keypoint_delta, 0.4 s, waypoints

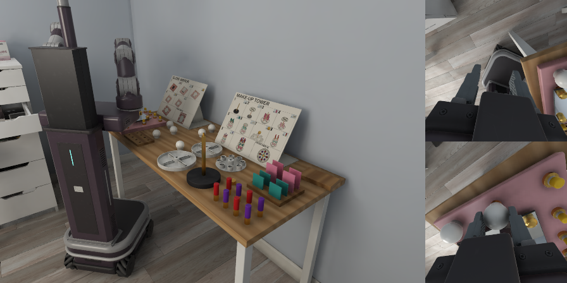R -560 521 1779, -1 100 0, 95 1 30, 43. L -826 487 1711, 1 100 0, 100 -1 9, 52. Base. Camera 600, 0 40 92, 100 -1 0

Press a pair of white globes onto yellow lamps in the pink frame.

R550438501509500506494500489 L500500499499500500499500500 B500500500
